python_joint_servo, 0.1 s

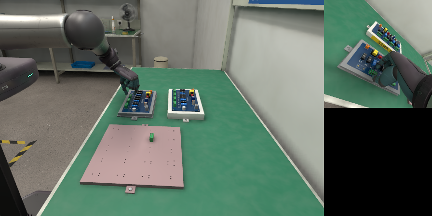R joints 1 87 73 104 52 -85 -68, 455 330 38, 1 -1 -100, 100 -3 1, 13, tips 15 26 124, 16 65 125, 7 44 65, -10 41 59, -22 40 54. Torso joints 729. Base. Camera 646 -589 422, -4 89 -45, 100 6 2
arm.servo_j([0.022, 1.525, 1.266, 1.815, 0.904, -1.478, -1.191])
arm.gripper.move(0.013)
arm.move_thumb(0.015, 0.026, 0.124)
arm.move_index(0.016, 0.065, 0.125)
arm.move_middle(0.007, 0.044, 0.065)
arm.move_ring(-0.010, 0.041, 0.059)
arm.move_little(-0.022, 0.040, 0.054)
torso.move(0.729)
base.move(0.000, 0.000, 0.000)

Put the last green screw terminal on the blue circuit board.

arm.servo_j([0.134, 1.483, 1.292, 1.882, 0.923, -1.459, -1.243])
arm.gripper.move(0.011)
arm.move_thumb(0.015, 0.028, 0.125)
arm.move_index(0.015, 0.066, 0.126)
arm.move_middle(0.006, 0.044, 0.071)
arm.move_ring(-0.010, 0.041, 0.061)
arm.move_little(-0.022, 0.040, 0.057)
